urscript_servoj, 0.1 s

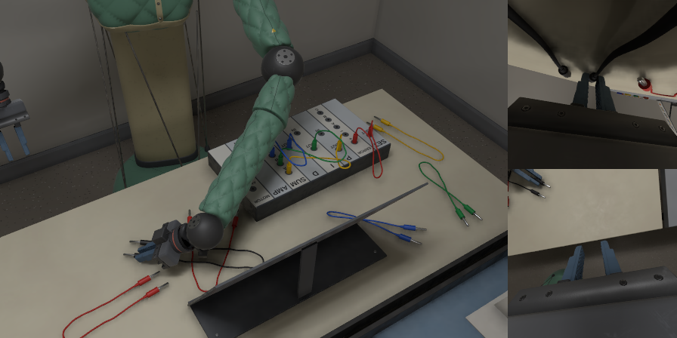R joints 31 63 -32 125 60 -82 26, 684 -355 1033, 39 14 -91, 35 -94 0, 29. L joints 66 15 -89 53 134 -62 85, 890 -95 816, -27 -77 -57, 94 -34 0, 13. Torso joints 775. Camera 1775 8 1938, -70 15 -70, 21 98 0
servoj([0.5481, 1.0925, -0.5629, 2.1798, 1.0551, -1.4390, 0.4509]) # right
rq_move(187) # right
servoj([1.1535, 0.2643, -1.5613, 0.9305, 2.3340, -1.0887, 1.4908]) # left
rq_move(225) # left
set_torso([0.775])

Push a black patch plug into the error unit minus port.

servoj([1.1537, 0.2661, -1.5611, 0.9330, 2.3337, -1.0884, 1.4915]) # left
rq_move(255) # left
